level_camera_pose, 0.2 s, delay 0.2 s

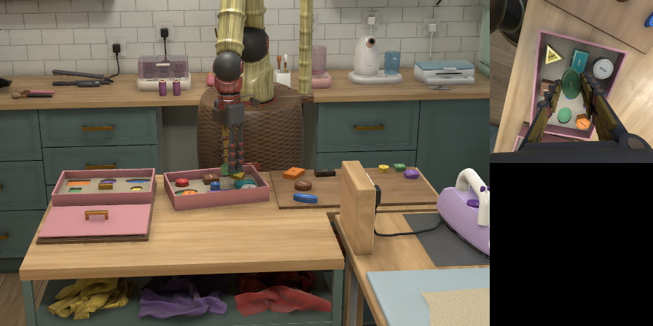R -46 739 2062, 1 100 1, 50 0 -86, 38. Camera 829, 0 34 94, 100 1 0
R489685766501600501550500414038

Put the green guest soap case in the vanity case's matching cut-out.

R465686758500600501528501404032
